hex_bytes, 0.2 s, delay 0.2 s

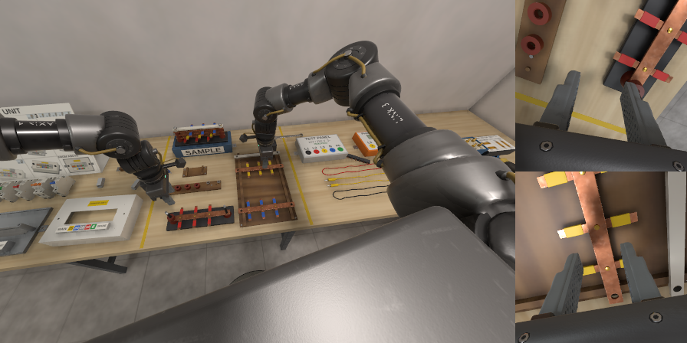R 29 584 495, 0 100 0, -13 0 99, 38. L -310 542 299, 0 100 0, 32 0 -95, 41. Base. Camera 644, 0 80 60, 100 0 0

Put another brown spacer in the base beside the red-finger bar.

800800800800800800A7289A6B58A8800800800A03800800800
